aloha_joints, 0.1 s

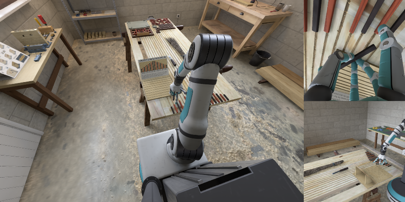R joints 21 28 116 -1 31 -82, 512 -178 804, 6 -4 -100, 48 88 0, 10, tips 0 -14 146, 90 -30 145, 8 10 146, -8 10 146, -95 -31 143. Torso joints 604. Base. Head -15 56. Camera 11 167 1538, 54 -14 -83, -26 -97 0
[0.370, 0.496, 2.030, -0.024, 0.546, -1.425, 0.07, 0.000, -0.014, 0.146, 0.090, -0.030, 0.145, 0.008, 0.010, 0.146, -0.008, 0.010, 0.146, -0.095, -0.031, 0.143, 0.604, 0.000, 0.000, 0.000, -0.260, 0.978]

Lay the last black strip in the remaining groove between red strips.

[0.450, 0.458, 2.108, -0.009, 0.504, -1.682, 0.00, 0.000, -0.005, 0.141, 0.089, -0.029, 0.145, 0.005, 0.003, 0.142, -0.006, 0.003, 0.143, -0.099, -0.032, 0.139, 0.604, 0.000, 0.000, 0.000, -0.257, 0.978]
